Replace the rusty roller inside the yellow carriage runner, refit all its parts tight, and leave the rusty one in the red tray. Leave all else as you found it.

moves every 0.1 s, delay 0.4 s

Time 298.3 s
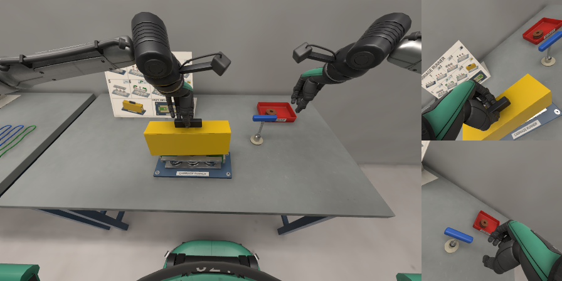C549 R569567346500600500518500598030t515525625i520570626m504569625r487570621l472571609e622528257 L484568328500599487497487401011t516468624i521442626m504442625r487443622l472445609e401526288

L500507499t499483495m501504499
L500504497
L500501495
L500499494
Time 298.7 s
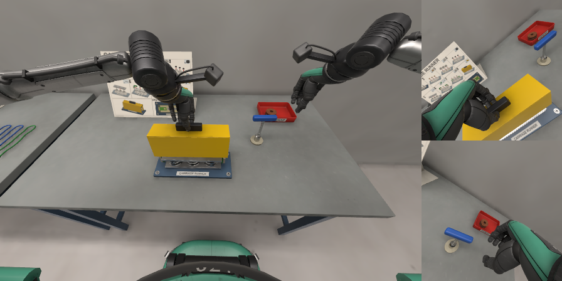C549 R569567346500600500518500598030t515525625i520570626m504569625r487570621l472571609e622528257 L484573329503599488490488401011t516468624i521442626m504442625r487443622l472445609e398530285

L500499495501500500500
L500500495502500500500e497497498
L499501494504500500500
L499502494505500500500
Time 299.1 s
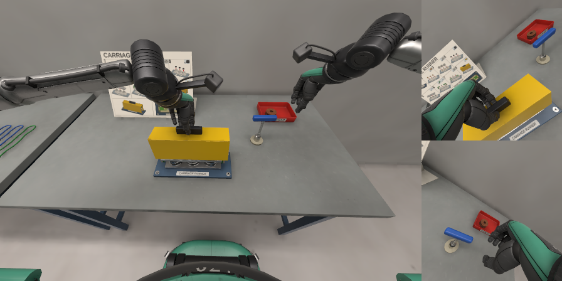C549 R569567346500600500518500598030t515525625i520570626m504569625r487570621l472571609e622528257 L484575327503599488490488401011t516468625i521442626m504442626r487442622l472445609e397530285

L500503494506500500500
L500503494506500500500
L500503495506500500500
L500502497
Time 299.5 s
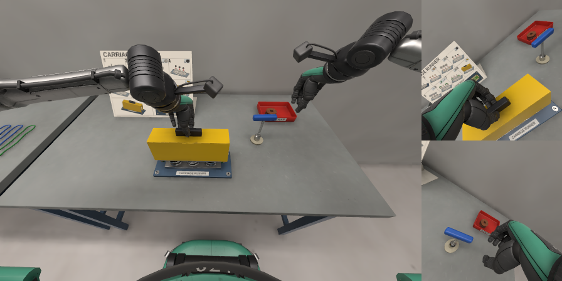C550 R569567346500600500518500598030t515525625i520570626m504569625r487570621l472571609e622528257 L483575325503600493491493401011t516468625i521442626m504442626r487443622l472445609e396529284

hold
hold
L500505499501500500500
L501511499
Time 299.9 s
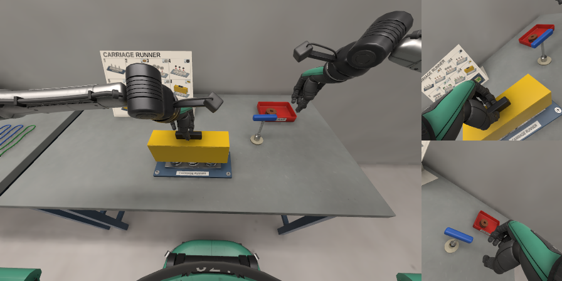C550 R569567346500600500518500598030t515525625i520570626m504569625r487570621l472571609e622528257 L483577324503600501491501400011t516468625i521442626m504442626r487442622l472445609e395531283

L500518499
L500522500
L500519500
L500512499
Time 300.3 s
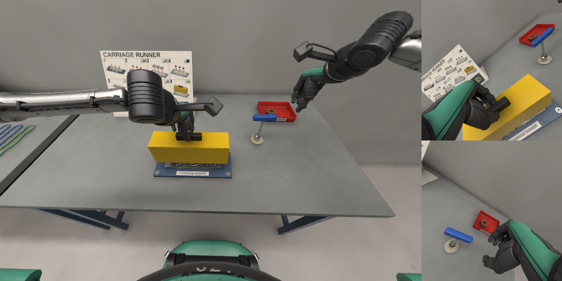C550 R569567346500600500518500598030t515525625i520570626m504569625r487570621l472571609e622528257 L484579324503600502491502400011t516468625i521442626m504442626r487442622l472445609e395532283

L500509499
L500508499e500500500
L500504500
hold
